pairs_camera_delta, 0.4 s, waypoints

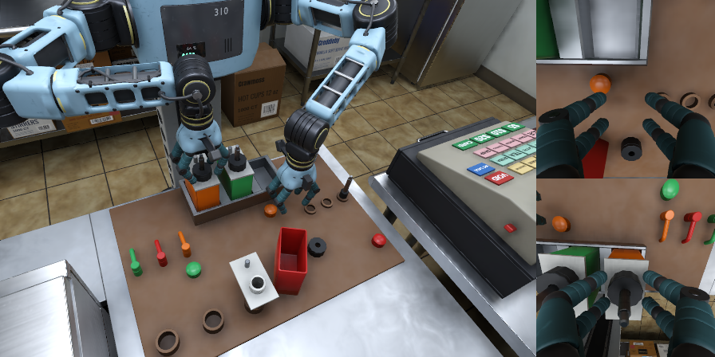R -146 -22 726, -9 65 75, -86 33 -39, 41, tips 19 -29 131, 19 28 131, -19 29 131, -19 -28 131. L 55 52 805, -9 65 75, 89 -29 36, 44, tips 19 30 131, 19 -30 131, -19 -29 131, -19 30 131. Base. Camera 703, 9 -65 -75

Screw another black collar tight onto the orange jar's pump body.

R: position x=+1 y=-5 z=-5 rotation rx=+0.1 ry=-0.6 rz=-0.7 grip=-1 thumb thumb_x=+0 thumb_y=+0 thumb_z=+0 index index_x=+0 index_y=+1 index_z=+0 middle middle_x=+0 middle_y=+0 middle_z=+1 ring ring_x=+0 ring_y=+0 ring_z=+0 | L: position x=+0 y=+0 z=+0 grip=-1 index index_x=+0 index_y=+0 index_z=+0 middle middle_x=+0 middle_y=-1 middle_z=-1 ring ring_x=+0 ring_y=+0 ring_z=+0 | base forward=+0 left=+0 turn_left=+0.0
